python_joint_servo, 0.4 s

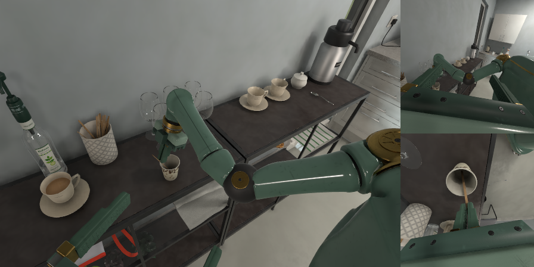R joints 70 -14 61 72 10 -133 -50, 584 -335 129, 23 26 -94, -82 57 -4, 5. L joints 67 18 -21 90 -90 99 -72, 440 40 472, -28 -96 -7, -96 29 -8, 110. Torso joints 422. Camera 391 146 730, 11 -72 -69, -98 -20 5
right.servo_j([1.222, -0.240, 1.058, 1.263, 0.170, -2.327, -0.875])
right.gripper.move(0.005)
left.servo_j([1.174, 0.318, -0.373, 1.564, -1.562, 1.733, -1.255])
left.gripper.move(0.110)
torso.move(0.422)

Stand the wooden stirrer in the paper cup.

right.servo_j([1.218, -0.242, 1.059, 1.269, 0.170, -2.327, -0.878])
right.gripper.move(0.045)
